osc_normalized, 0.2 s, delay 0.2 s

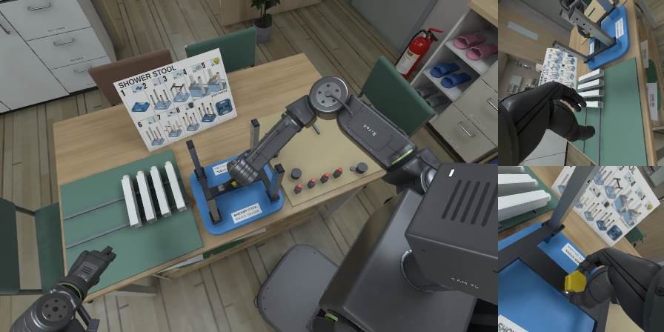R 524 -57 852, -14 3 -99, 88 -46 -14, 32, tips 13 16 104, 20 61 105, 5 61 106, -8 35 47, -18 35 43. L 580 390 991, 33 11 -94, -28 96 1, 35, tips 13 -16 105, 20 -63 106, 5 -63 106, -8 -34 56, -18 -33 50. Base. Camera 254 223 1683, 28 -37 -88, -78 -63 2

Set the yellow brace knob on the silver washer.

[0.000, 0.001, 0.002, 0.003, 0.000, -0.015, 0.18, 0.000, -0.065, 0.004, -0.001, 0.032, 0.003, 0.002, 0.036, 0.006, 0.000, -0.007, 0.000, 0.000, 0.000, 0.000, 0.000, 0.000, 0.000, 0.000, 0.000, 0.000, 0.14, 0.000, 0.000, 0.000, 0.000, 0.000, 0.000, 0.000, 0.000, 0.000, 0.000, 0.000, 0.000, 0.000, 0.000, 0.000, 0.000, 0.000, 0.000]
